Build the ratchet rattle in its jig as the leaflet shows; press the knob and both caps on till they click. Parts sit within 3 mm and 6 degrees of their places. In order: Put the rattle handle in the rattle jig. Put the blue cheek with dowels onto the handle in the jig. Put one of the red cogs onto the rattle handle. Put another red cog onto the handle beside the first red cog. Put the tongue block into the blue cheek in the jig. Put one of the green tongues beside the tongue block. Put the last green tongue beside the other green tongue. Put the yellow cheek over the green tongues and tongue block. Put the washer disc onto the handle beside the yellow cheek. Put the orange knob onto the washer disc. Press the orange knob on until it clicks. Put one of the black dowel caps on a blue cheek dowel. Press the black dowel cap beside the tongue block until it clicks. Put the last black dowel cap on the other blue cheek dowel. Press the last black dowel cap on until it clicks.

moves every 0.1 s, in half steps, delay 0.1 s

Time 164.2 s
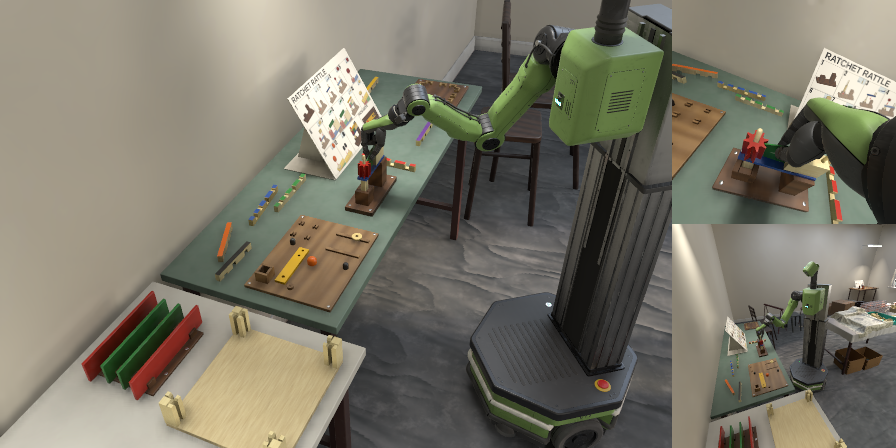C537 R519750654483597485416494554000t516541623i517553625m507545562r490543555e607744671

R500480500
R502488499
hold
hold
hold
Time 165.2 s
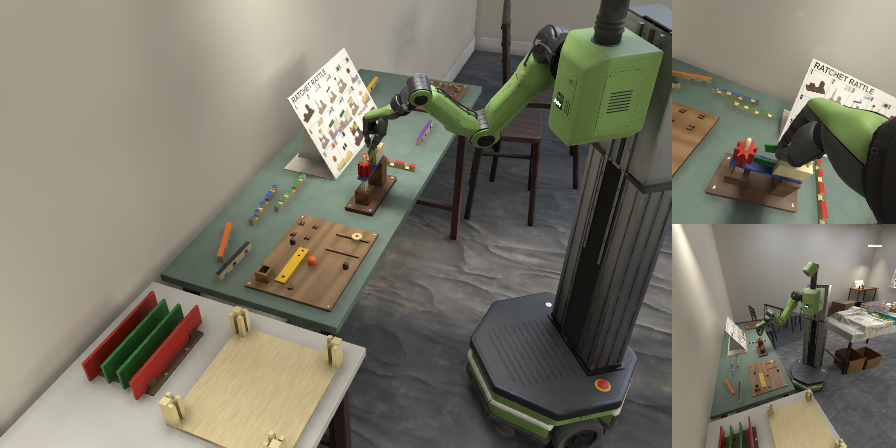C537 R521742658482598489417491555000t516541624i517553625m507545562r490543555e605742673

R521502532508504502500
R518504527507504500500
R514504520504504500500
R507506512503502501500
R504508507
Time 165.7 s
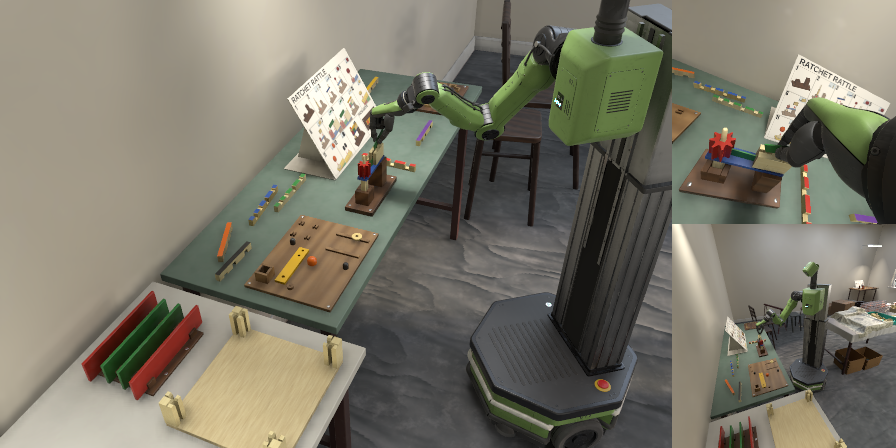C537 R526742665481598494419487558000t516541624i517553625m507545562r490543555e609741681

R502512503
R500512500
R500516500
R500518500
R500518500499500498500
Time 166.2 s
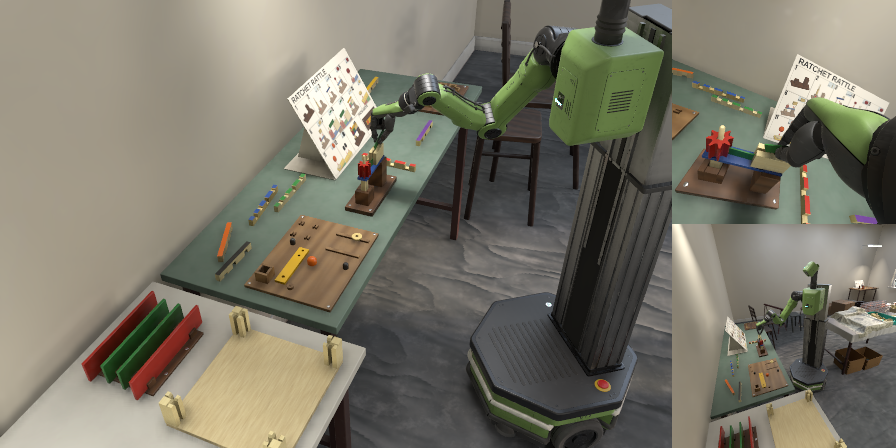C537 R526743666479598495420486558000t516541624i517553625m507545562r490543555e611741682

hold
hold
R500506496
R497492490
R490480471495498499500
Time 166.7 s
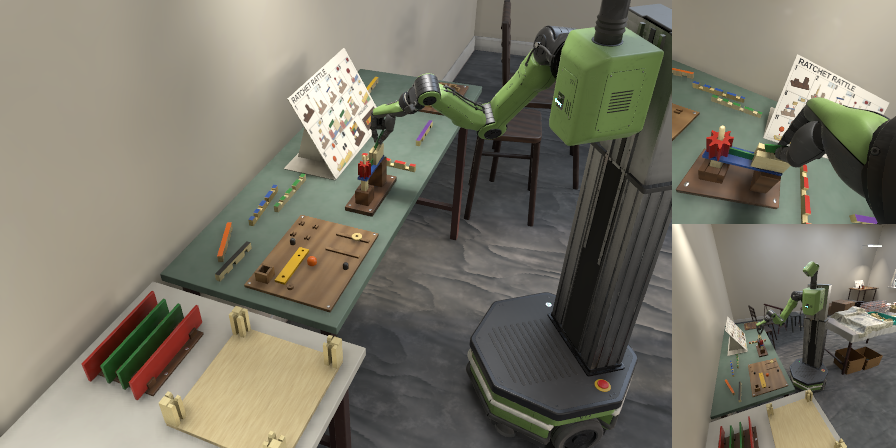C537 R526743665479598495420486558000t516541623i517554625m507545562r490543555e611741682

R485468451489494502500
R482460434487492501500
R480452423485490502500
R480450419483486503500
R482452418484484505500
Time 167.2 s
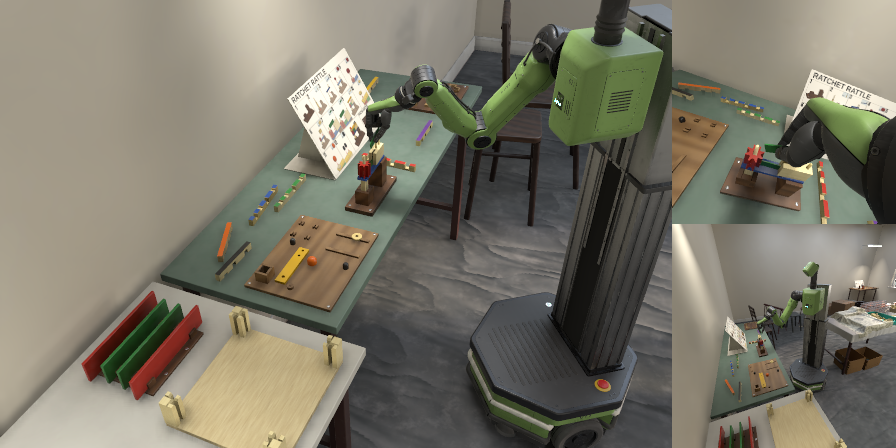C537 R522734652479597484416491554000t516541624i517554625m507545562r490543555e601742669

R485456416486484504500
R485462411484482505500
R480474407484480505500
R479486405484480505500
R481494404483480507500
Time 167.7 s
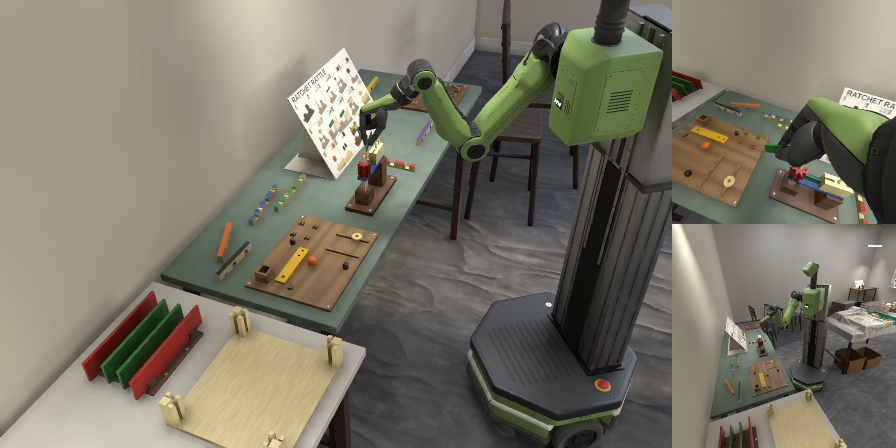C537 R517722626480592466408495539000t516541624i517554625m507545562r490543555e592739649

R484500405483480507500
R485500416488484507500
R489500430490486506500t501508498i501489496
R495500459493492504500
hold
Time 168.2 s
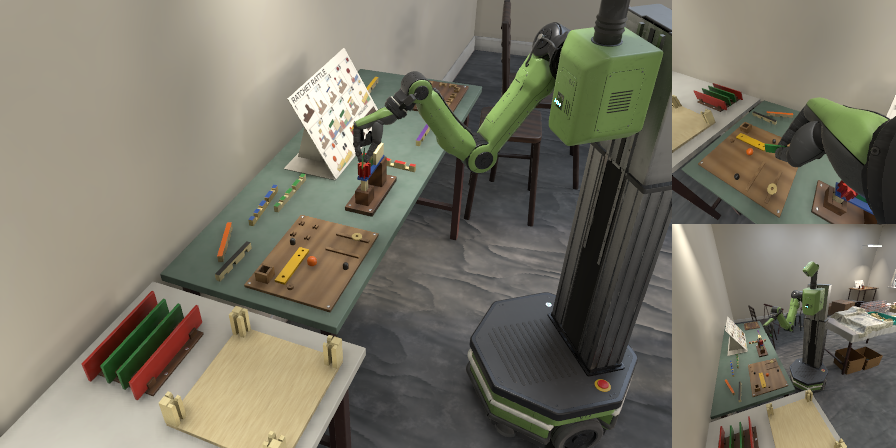C537 R513721604482586453404493526000t516540624i516553625m507545562r490543555e593738632

hold
hold
B500500499
B500500490
B500500475
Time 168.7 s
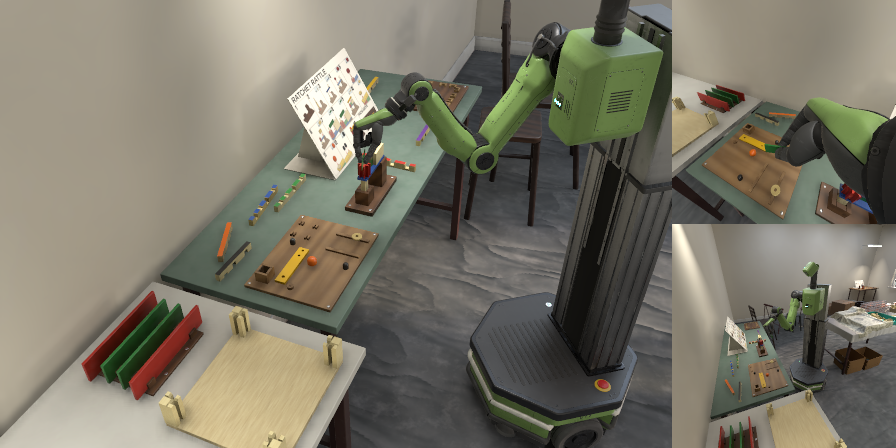C537 R513721603481586452404493525000t515540624i516553625m507545562r490543555e593738630

B500500457
R500502504 B500500444
B500500435
R501502502 B500500433
B500500436
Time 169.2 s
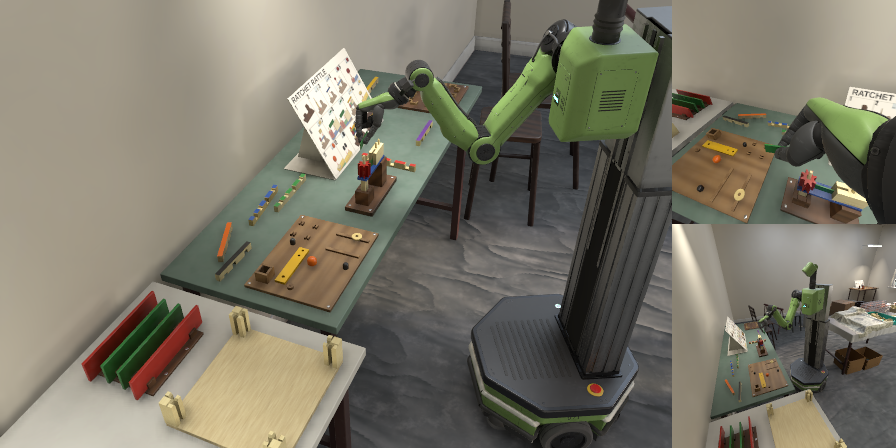C537 R515721632473586457410493543000t515540624i516553625m507545562r490543555e598738642

B500500444
B500500457
B500500473
R498502499500500500500
R498502496
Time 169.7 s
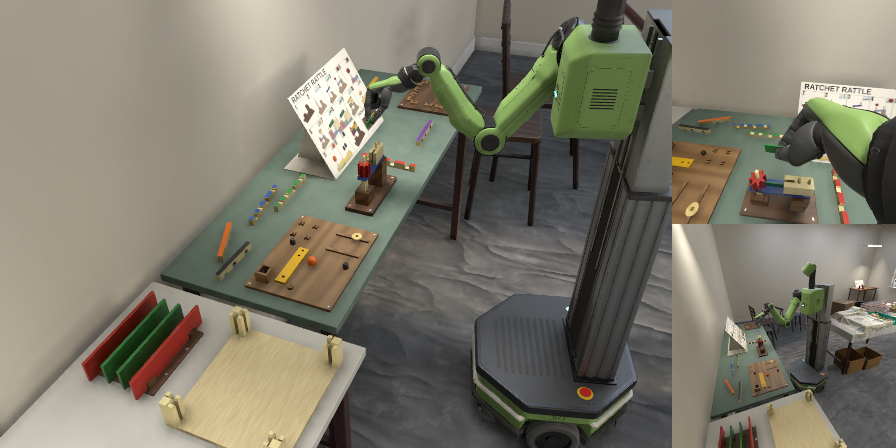C537 R521721657466586462418493557000t515540624i516553625m507545562r490543555e605738654

hold
hold
hold
hold
R500508500
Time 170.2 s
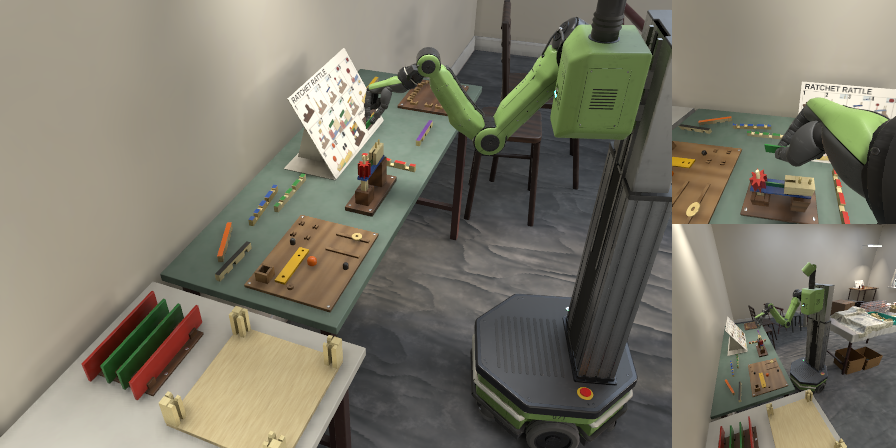C537 R520721656466586461418493557000t515540624i516553625m507545562r490543555e605738654

R500522500t501510497e500518500
R500538500e498534499
R500550500e501544498
R500552500e504544498
R501546498e501542498
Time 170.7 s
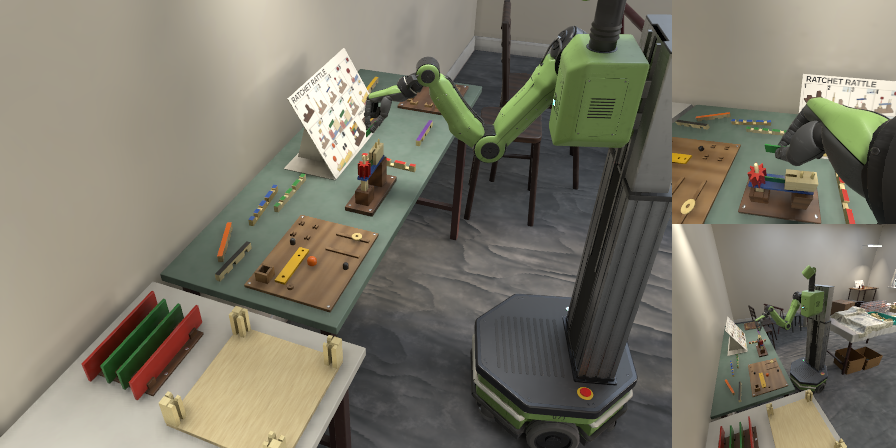C537 R520728656466586461418493557000t515541624i516553625m507545562r490543555e606744654

R501542498e498540499
R498540499e497538500
R498542499e497538500
R500538500e497538500
R500530500e492534501
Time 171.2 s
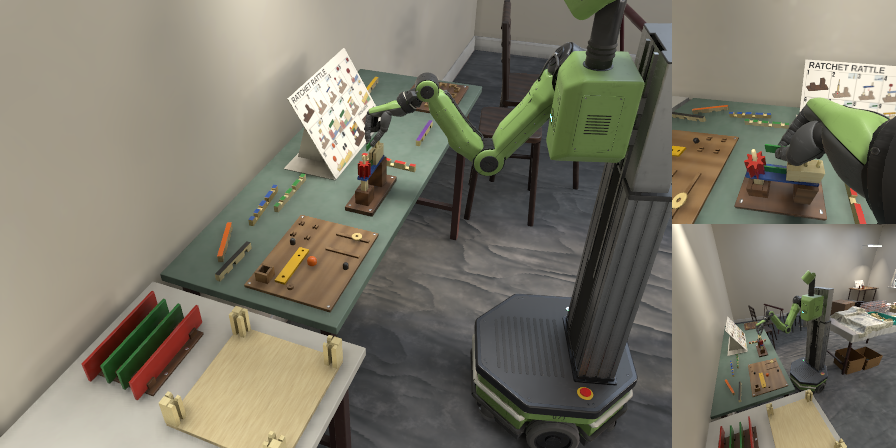C537 R520740656466586461418493557000t515541624i516553625m507545562r490543555e606756654

R500516500e490520502
R500506500
hold
hold
hold
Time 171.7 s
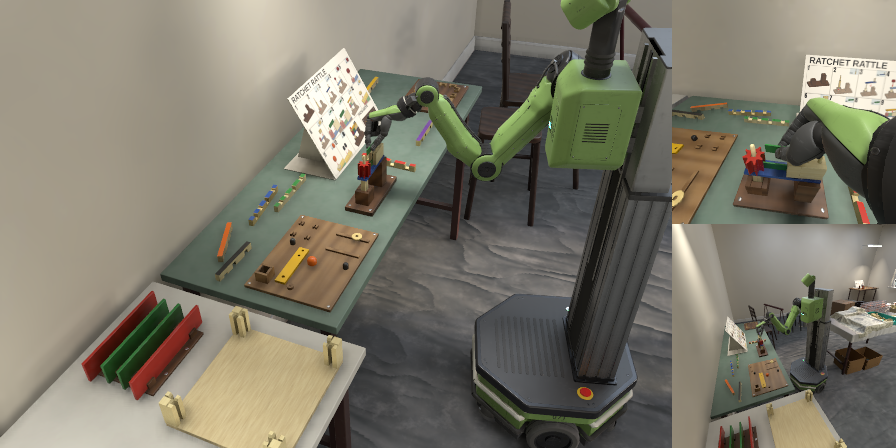C537 R520743656466586461418493557000t515541624i516553625m507545562r490543555e605760654

R497506495498498499500
R495510491
R495510491498498499500
R498510496
R500508500
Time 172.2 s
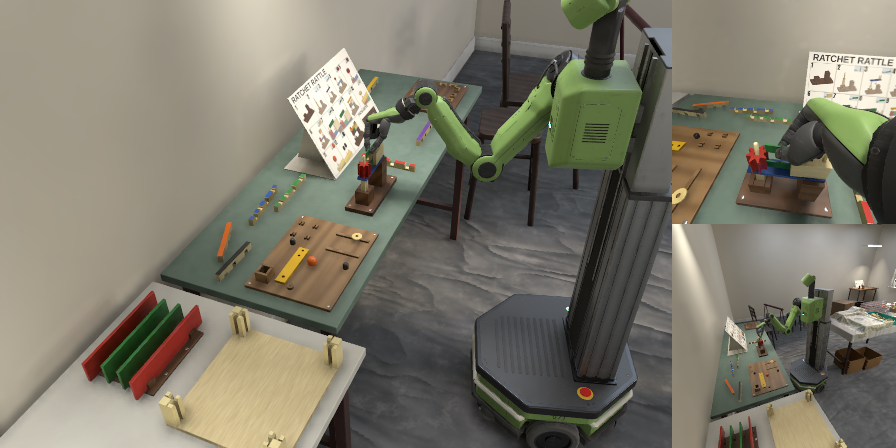C537 R520744655467586460417494556000t515541624i516553625m507545562r490543555e605760653

hold
hold
hold
R498508499501500498500
R497514500501500496500
R499518502
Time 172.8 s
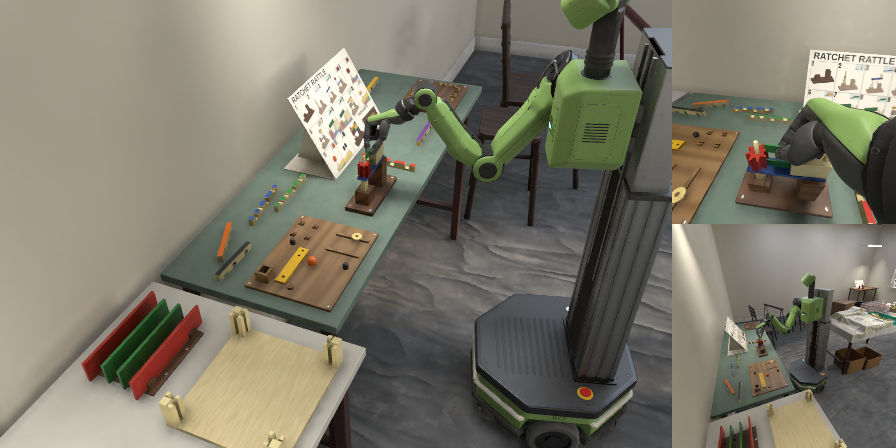C537 R519746655468586460417495556000t515541624i516553625m507545562r490543555e605761653

R499520502
R500520500
R501520498
R501520498
R500522500
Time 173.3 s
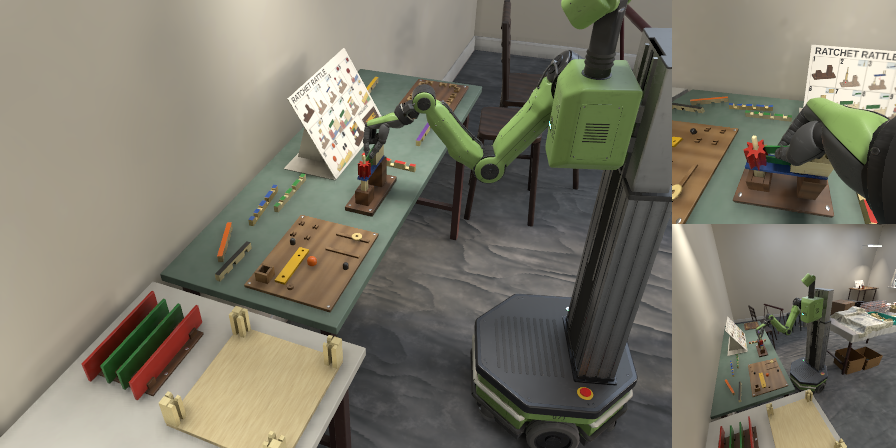C537 R519749655468586461417495556000t515541624i516553625m507545562r490544555e607762653

R501524498
hold
R503524497
hold
hold
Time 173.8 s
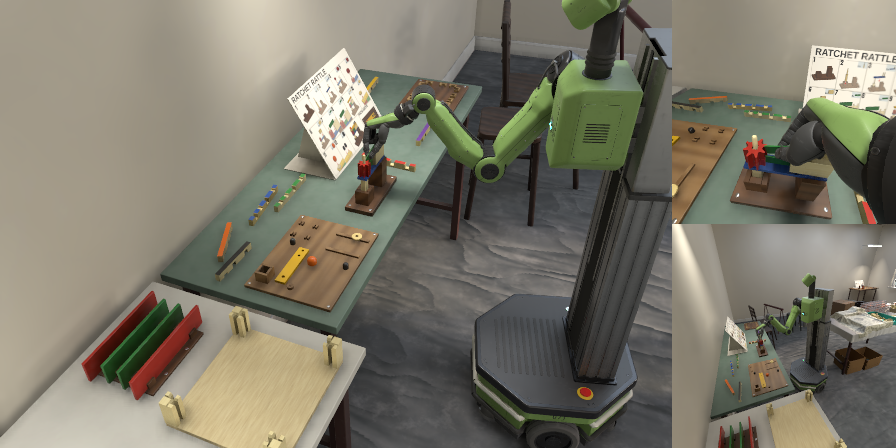C537 R519749656468587462417494555000t515541624i516553625m507545562r490543554e607762654

R502524494
hold
R502522494
R501514496496500499500
R501506496
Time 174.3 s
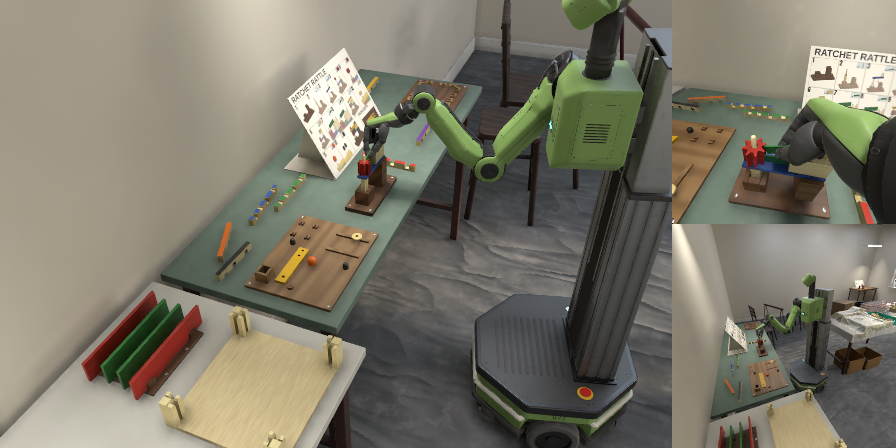C537 R519749656469587463417494555000t515541624i516553625m507545562r490543554e607762654

R499496494
R499488492496500502500
R499484492
R500486497500500503500
hold
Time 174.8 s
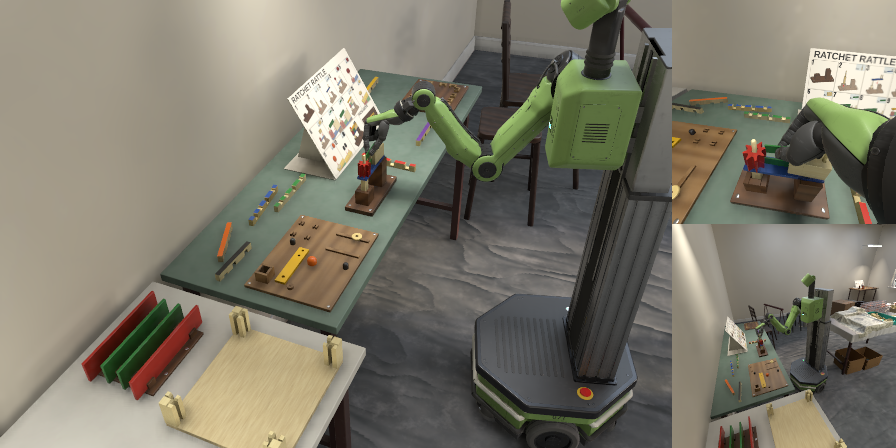C537 R519746656469587462417494555000t515541624i516553625m507545562r490543555e605761654

hold
hold
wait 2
R500502497
hold
hold
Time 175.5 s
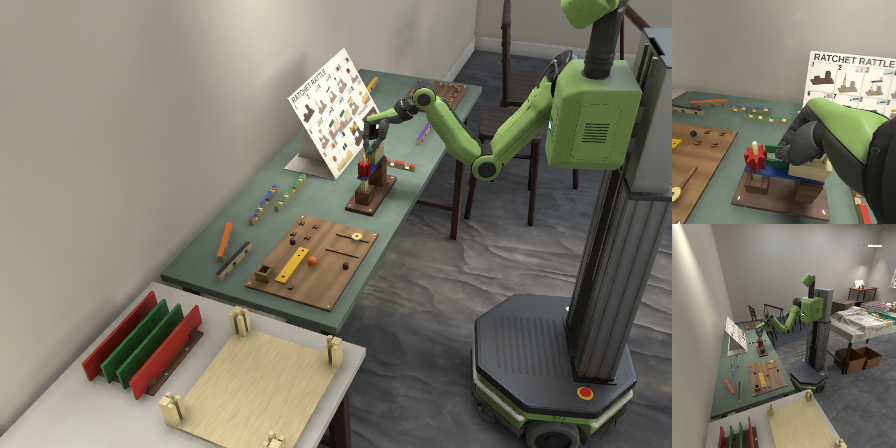C537 R519746656468587462417494555000t515541624i516553625m507545562r490543555e605760654

hold
R506494508501500498500
R514488517504502498500
R521490528506506499500
R524498533506506499500
R523502532506506499500
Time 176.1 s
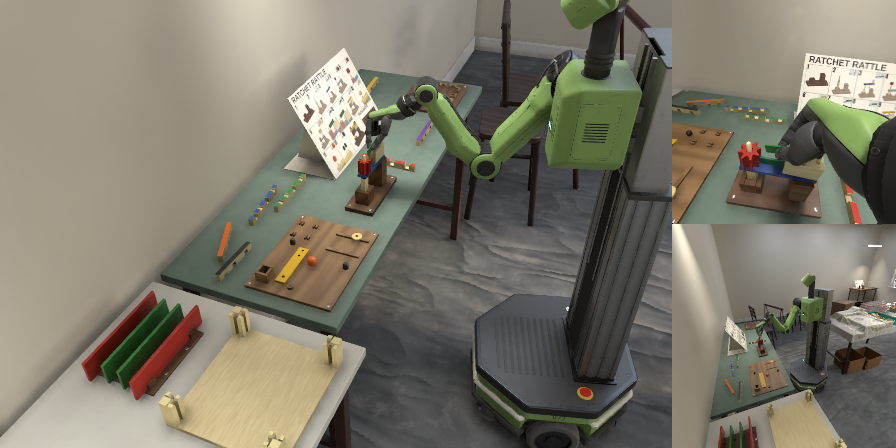C537 R522743659468588465418493556000t515541624i516553625m507545562r490543555e605760657

R518502528506506499500
R513504519504504498500
R508508512
R503512505
R503514503
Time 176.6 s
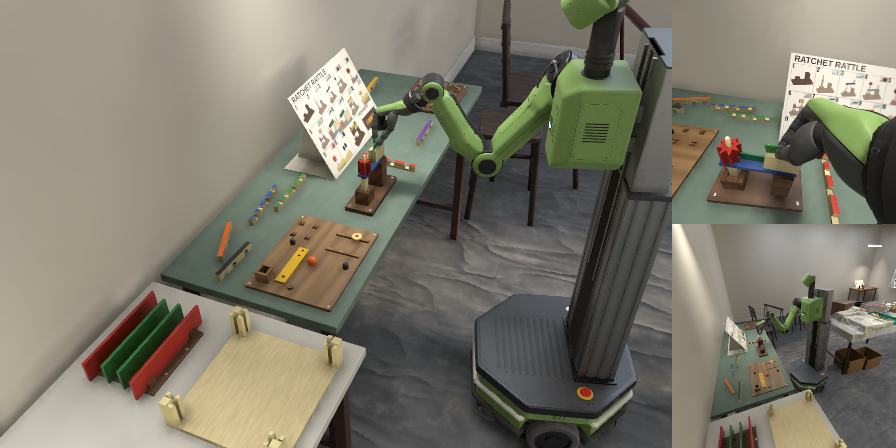C537 R526744665467589469420491559000t515541624i516553625m507545562r490543555e607762661

R503518503
R500518503
R501516506i502491497
hold
hold
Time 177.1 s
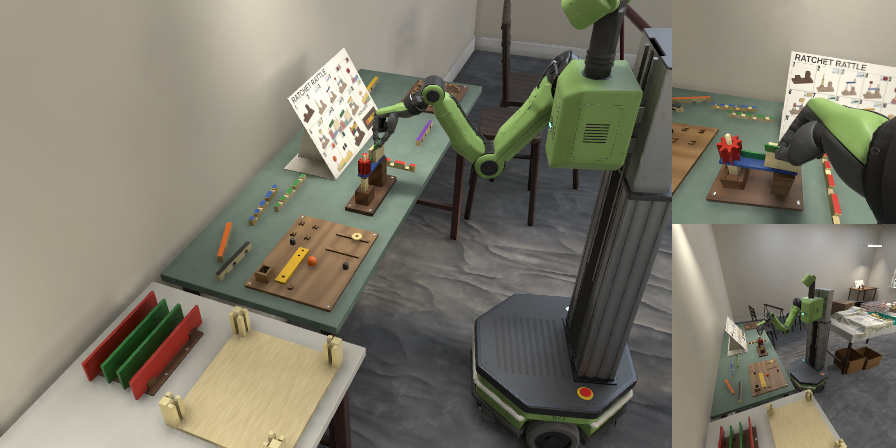C537 R526745665467589470420490560000t515539625i517552625m507545562r490543555e609763661

hold
R497508500
R495502496
R494498492498498499500
R493494486497498500500
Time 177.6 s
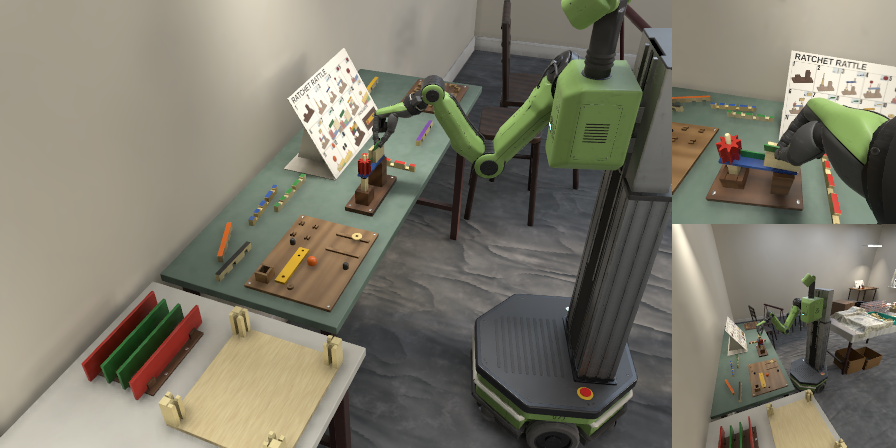C537 R526745665467589469420491559000t516539625i518552625m507545562r490543555e608762661

R493490484497498500500i500493497
R493488484497498500500
R491488480497496500500
R488488474494494501500
R489488475i502491497
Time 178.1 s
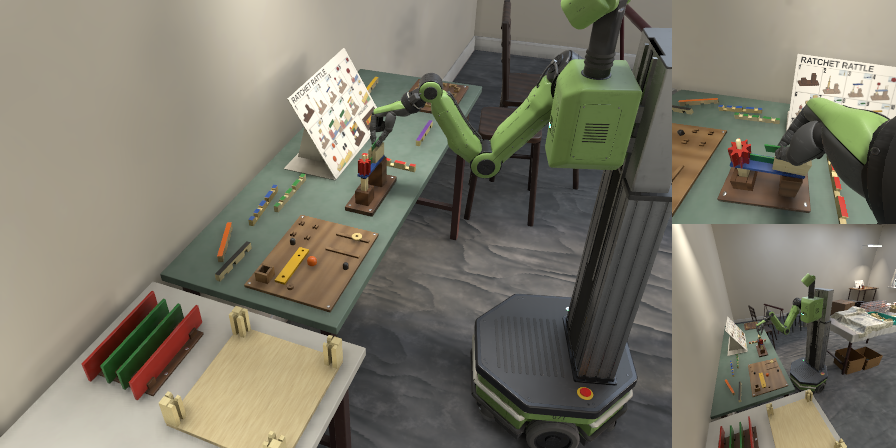C537 R524742661468588466418493557000t515540625i516553625m507545562r490543555e605760658

R491492482497496500500
R495496491
R498500496t502511496
hold
hold
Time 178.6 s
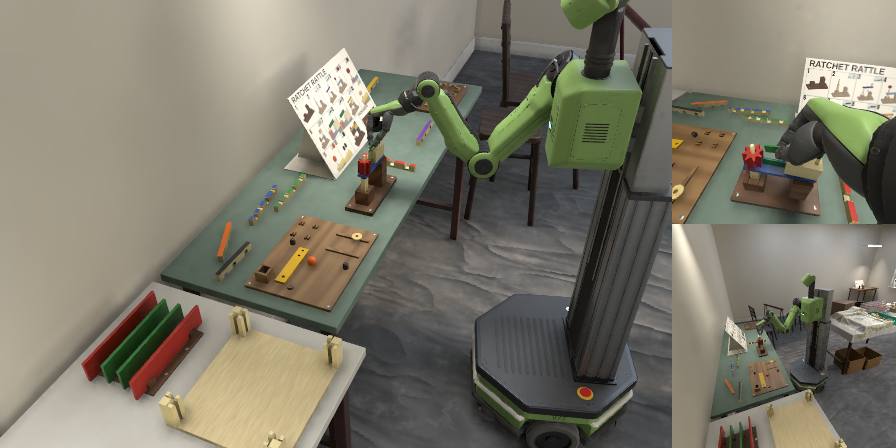C537 R522740657469588463417494555000t515541624i517553626m507545562r490543555e602758655

R507498511496508499500
R514492524493516496500
R522490542494520495500
R528492554497524495500
R532496565501524496500
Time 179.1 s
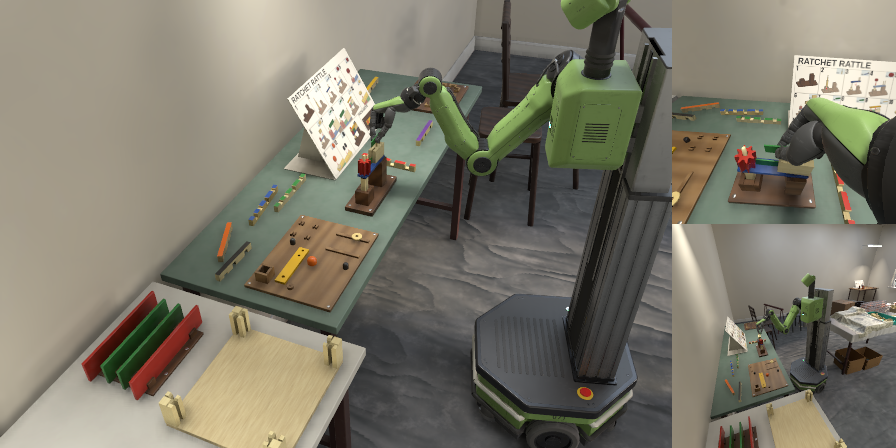C537 R525738662467587463422498563000t515541624i517553626m507545562r490543555e602758659

R535500571505522497500
R535506571507520498500
R530514561507518501500
R519532539504512501500
R509550518
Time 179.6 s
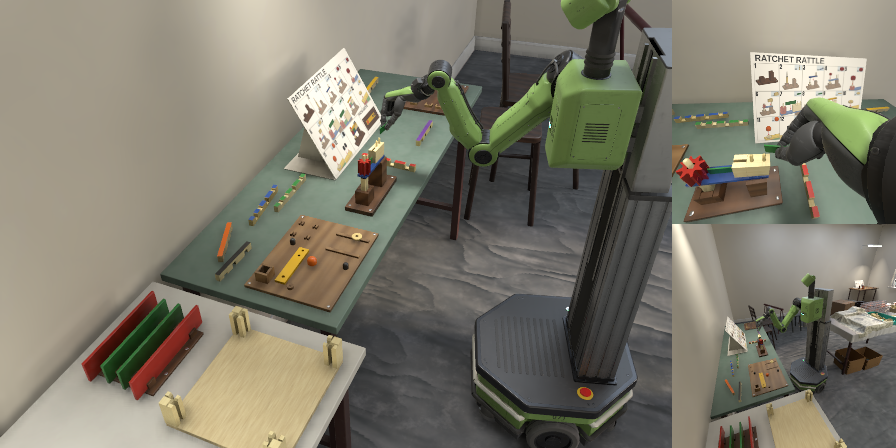C537 R533739679462588473437496577000t515541624i517553626m507545562r490543555e608760674

R502554504
R498550499500500503500
R500544497
R500540497499498502500
R498532496
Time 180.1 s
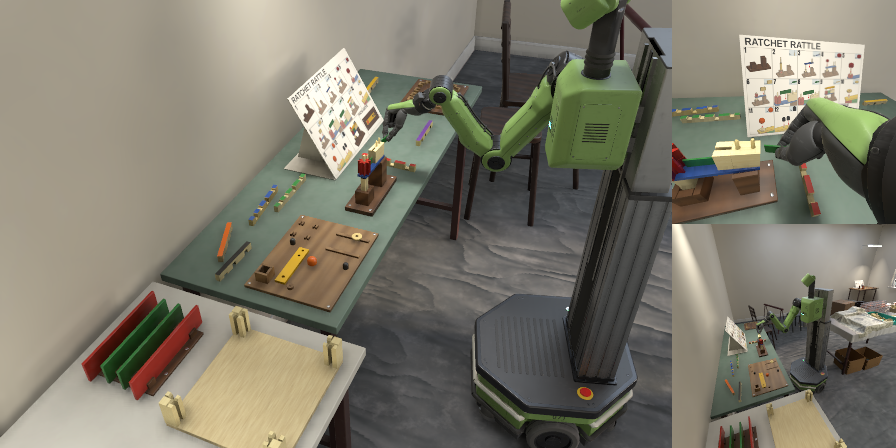C537 R534751681460588474438495578000t515541624i517553626m507545562r490543555e618766674

R498524496
R498514499
R500506500
hold
hold
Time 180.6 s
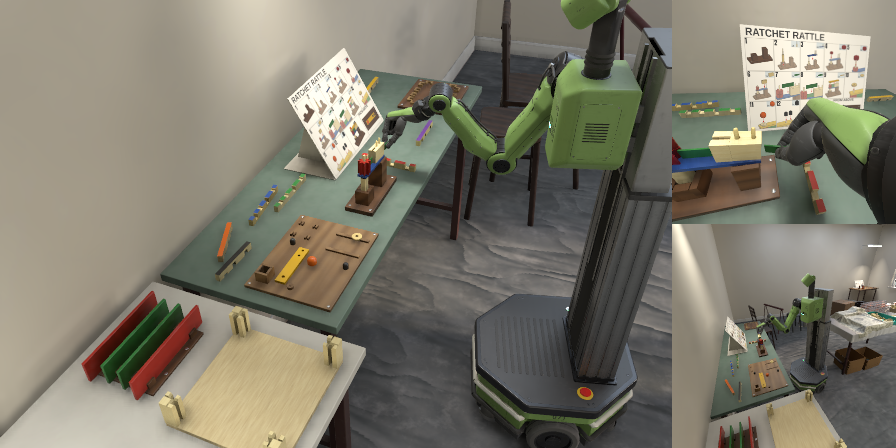C537 R534756681460588473437495578000t515541624i517553626m507545562r490543555e622768673

Rt503510496i501490496
hold
hold
hold
hold
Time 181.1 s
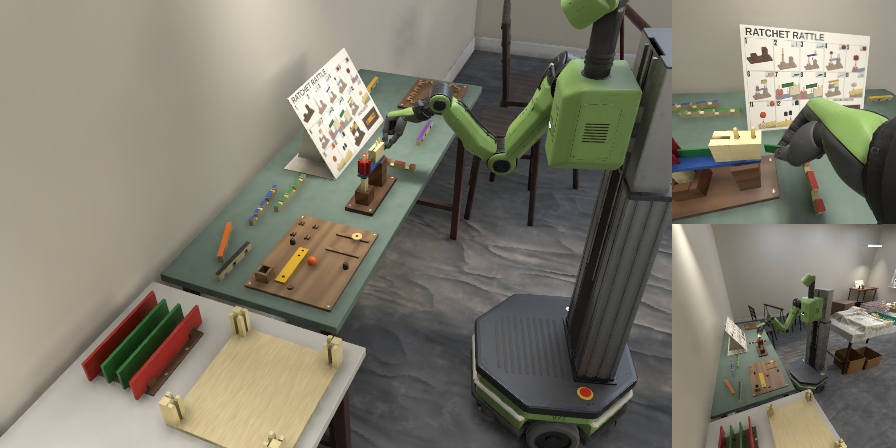C537 R534756681460588473437495578000t516540624i517553625m507545562r490543555e622768673

R497502497500500503500
R497502495500498503500
R498502493
R498502493
R497502495
R498502496500500500500
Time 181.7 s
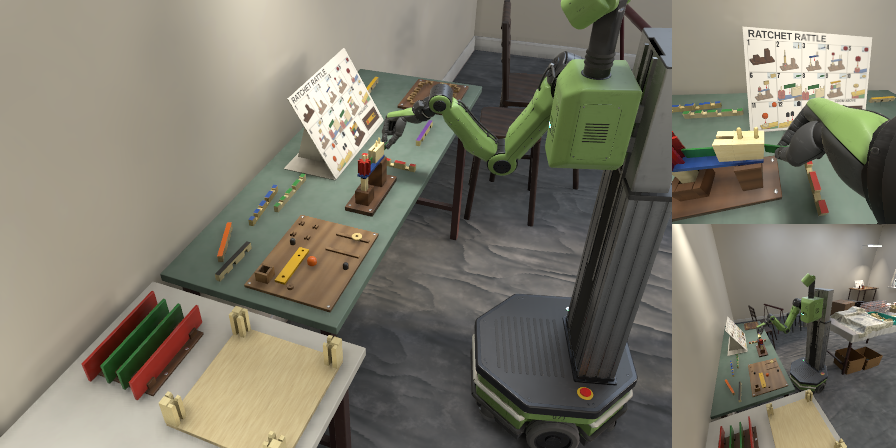C537 R533756680459587473437495577000t516540624i517553625m507545562r490543555e622768673

R498502496
R498502496500500500500
hold
R498502499500500500500
hold
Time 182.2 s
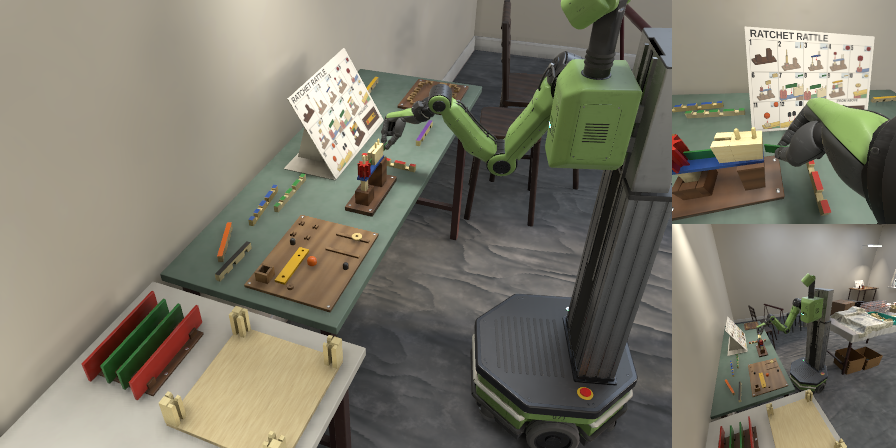C537 R533756679460587472436495577000t516541624i517553625m507545562r490543555e621768672

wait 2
R505494509503502500500
R509482518504504501500
R509464515503504500500
R505448509
R502442504503502500500
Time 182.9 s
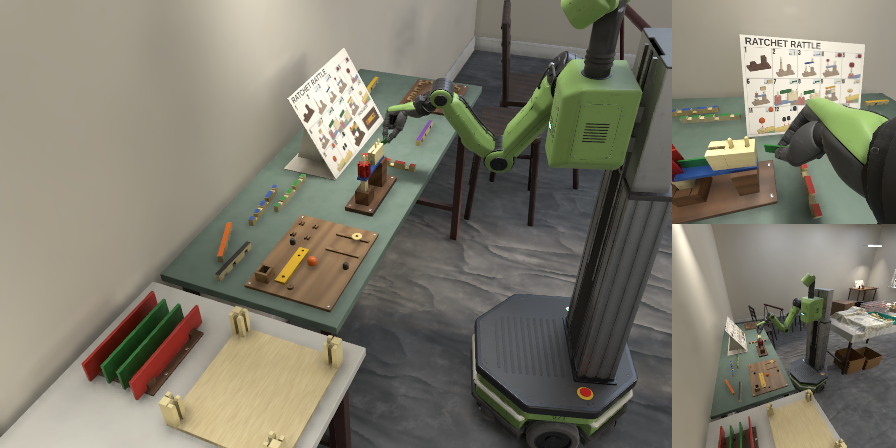C537 R534750682459588475438494578000t516540624i517553625m507545562r490543555e620766674

R502448504
R502470501
hold
R500502500
R500502500
hold
R500492500e497488500
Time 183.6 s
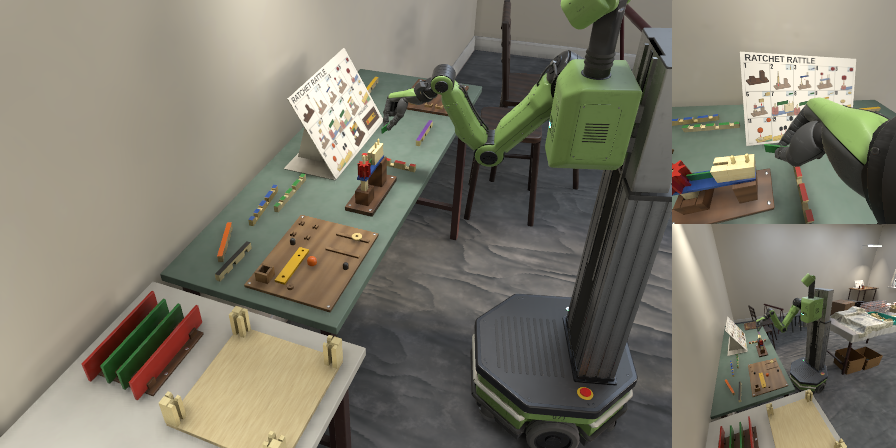C537 R534741683459588476439493579000t516540624i517553625m507545562r490543555e612762676

R500476500e497472500
R500460500e494458501
R501452498e492452501
R500454500e492452501
R500458500e496456502
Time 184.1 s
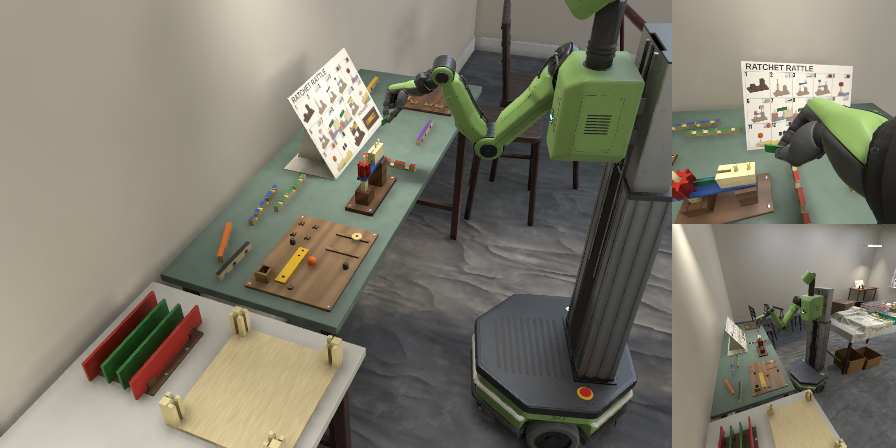C537 R534733682459588476439493579000t516540624i517553625m507545562r490543555e611754677

R500470500e503462500
R500486500e508476499
hold
hold
Rt502510497
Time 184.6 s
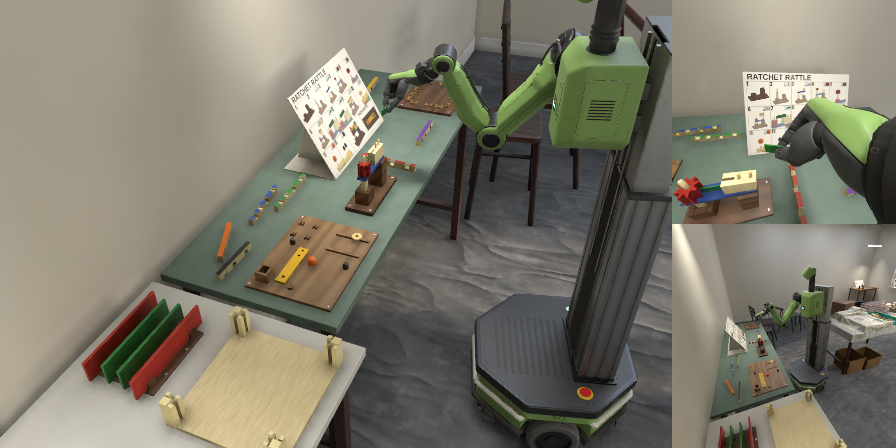C537 R534726682459588476439493579000t516540624i517553625m507545562r490543555e612747676

hold
hold
B500500508
B500500524
R498502499 B500500542
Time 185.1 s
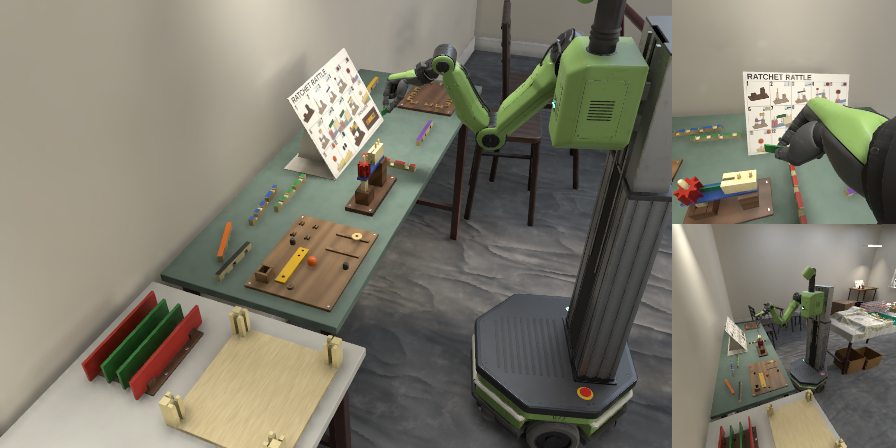C537 R534726682459588476438493578000t516540624i517553625m507545562r490543555e612747676

R498502496 B500500556
B500500563
B500500565
R500502500 B500500559
B500500549
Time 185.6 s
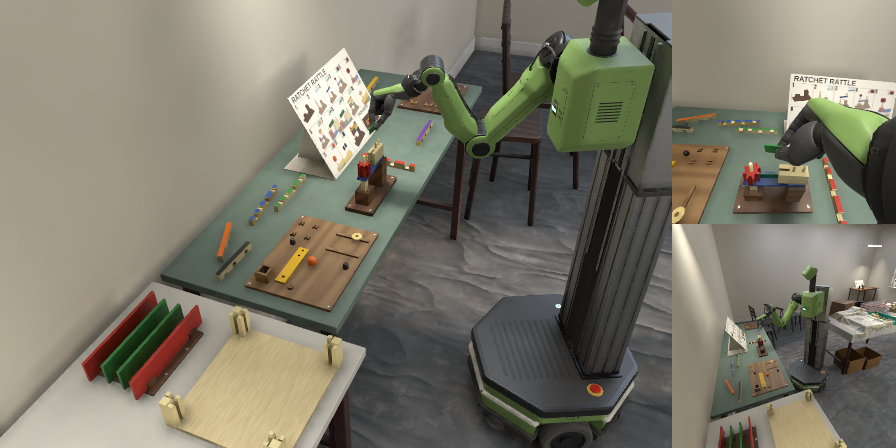C537 R522726653465588468424493564000t516540624i517553625m507545562r490543555e600747664

B500500533
B500500515
R502500503
hold
R500502500
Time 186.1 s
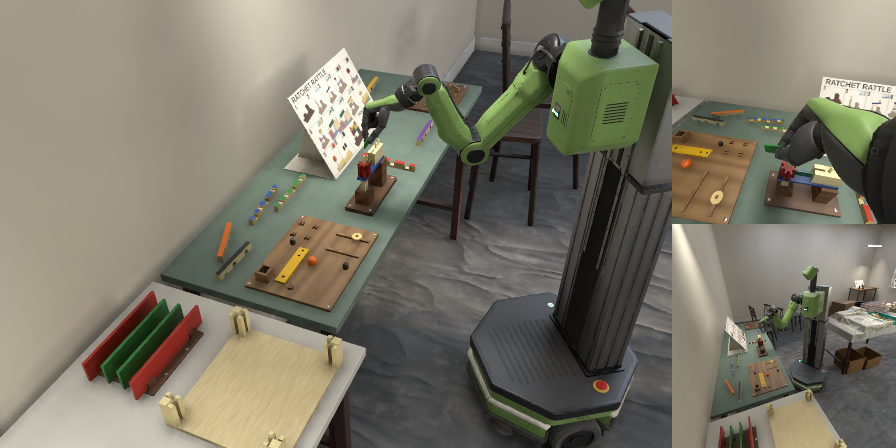C537 R518726638468588465417493556000t516540624i517553625m507545562r490543555e594747656

hold
hold
hold
R501510513507500496500
R501520528512498490500
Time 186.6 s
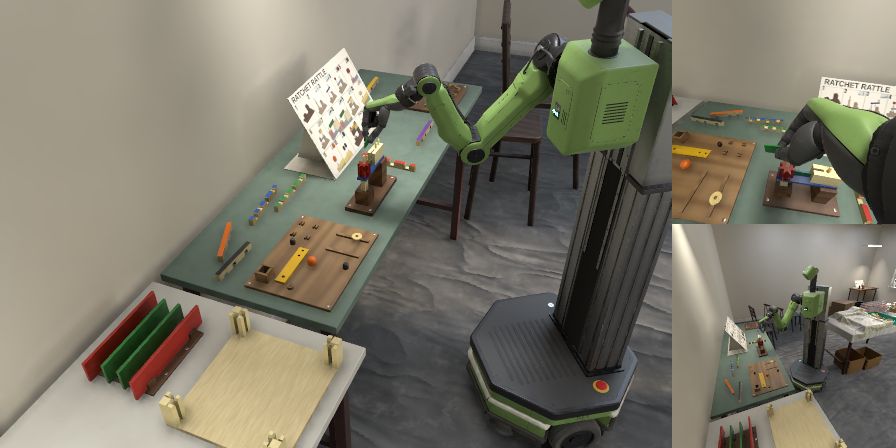C537 R518726638468588465418493556000t516540624i517553625m507545562r490543555e594747656

R500530538516498485500
R501532542520498483500
R503532541518498484500
R502532537515498486500
R502538525510498489500
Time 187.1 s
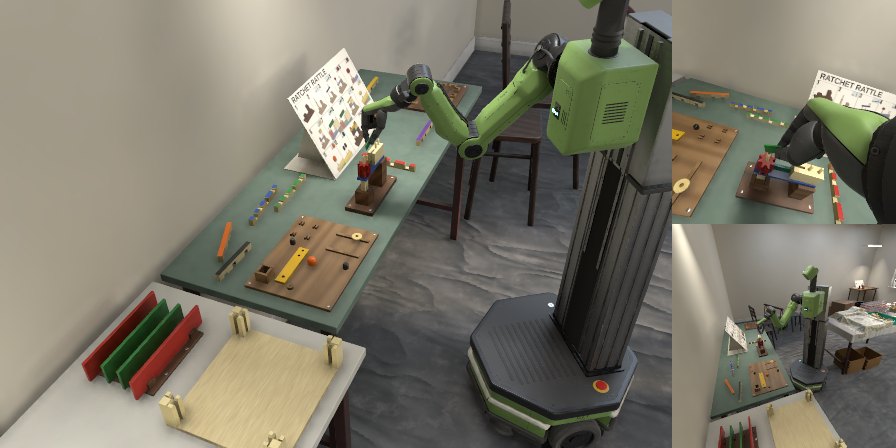C537 R519733648480595478416495554000t516540624i517553625m507545562r490543555e594746662

R501540516506498494500
R500532507
R501524502
R500512500500500500500
R500506500
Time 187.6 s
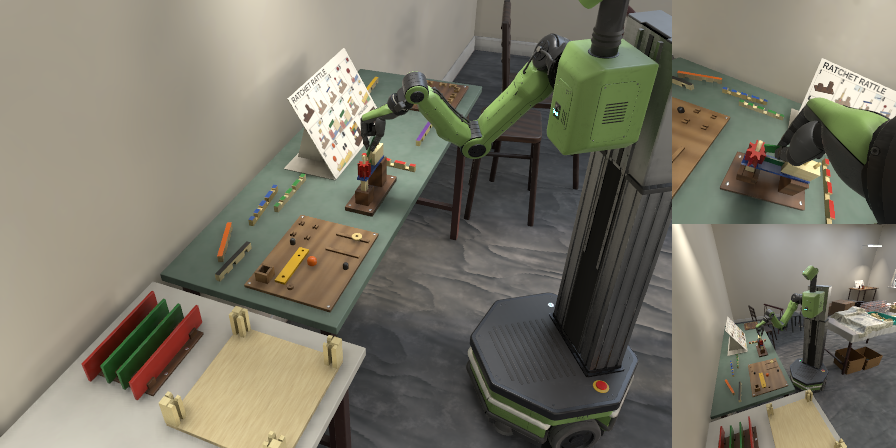C537 R519741652486597483415497553000t516540624i517553625m507545562r490543555e598747665

hold
hold
R502506499501498502500
R501510497502496503500
R499512498
R500510500
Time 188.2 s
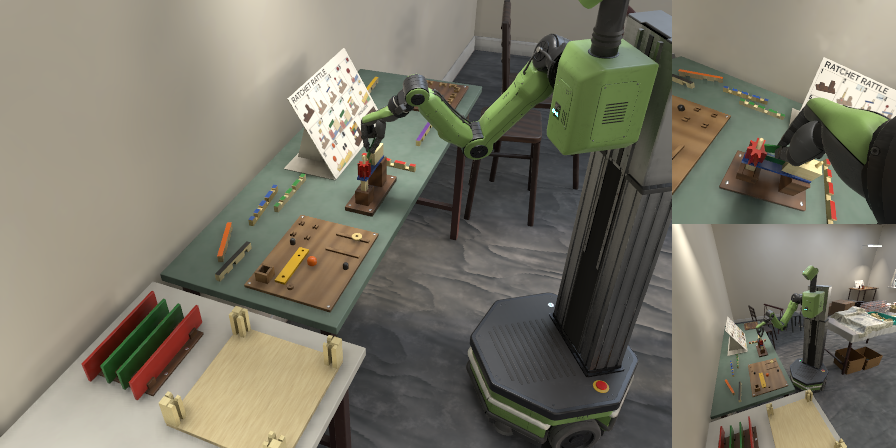C537 R519743652485597483414496551000t516540624i517553625m507545562r490543555e599748666

R501508502
R502508503
R502508503
R502508503
R500506504500500500500
